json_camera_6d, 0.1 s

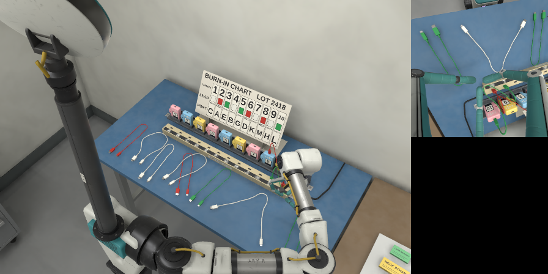R 306 243 1614, -13 57 81, -18 -82 54, 17, tips 0 -15 168, 13 7 168, -13 8 167. Base. Camera 2300, -4 -66 -75
{"arm": {"position": [0.306, 0.243, 1.614], "rotation": [-0.976, 0.074, -0.206, -0.177, -0.821, 0.543], "gripper": 0.017, "thumb": [0.000, -0.015, 0.168], "index": [0.013, 0.007, 0.168], "middle": [-0.013, 0.008, 0.167]}, "base": [0.000, 0.000, 0.000]}

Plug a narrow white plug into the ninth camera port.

{"arm": {"position": [0.282, 0.275, 1.603], "rotation": [-0.994, -0.048, -0.094, -0.026, -0.756, 0.654], "gripper": 0.017, "thumb": [0.000, -0.015, 0.168], "index": [0.013, 0.007, 0.168], "middle": [-0.013, 0.008, 0.168]}, "base": [0.000, 0.000, 0.000]}
